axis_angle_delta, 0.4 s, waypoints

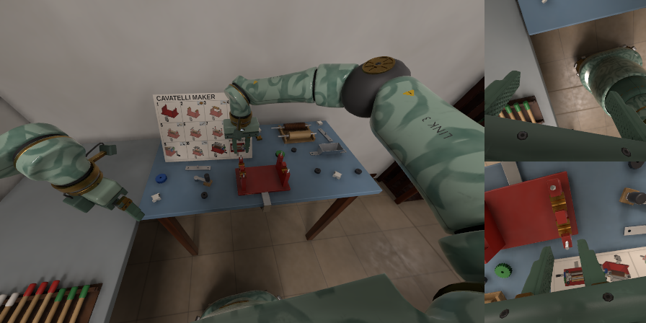R 572 -91 171, 0 0 -100, 6 100 0, 32. L 392 262 192, 1 -1 -100, -50 -87 1, 110. Base. Camera 146 -11 586, 66 -13 -74, -19 -98 0

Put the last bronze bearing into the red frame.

right position: 0.0 -0.3 0.0; rotation: 0.99 -0.17 -0.03 0.7
left position: 0.0 -0.2 0.1; rotation: 0.21 0.70 0.68 0.4
base: 1.6 -6.8 5.3
